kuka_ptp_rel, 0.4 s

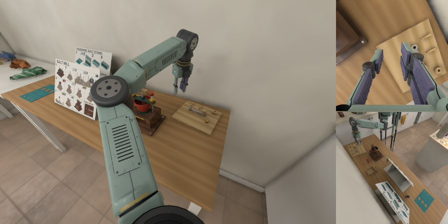R joints -32 110 82 73 83 97 -72, 850 -57 187, 19 5 -98, 48 -88 5, 32. Torso joints 615. Base. Camera 241 1 534, 76 0 -64, 1 -100 0

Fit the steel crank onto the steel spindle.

PTP_REL {A1 10.88, A2 -3.17, A3 4.33, A4 -13.12, A5 -1.34, A6 1.90, A7 -11.73}
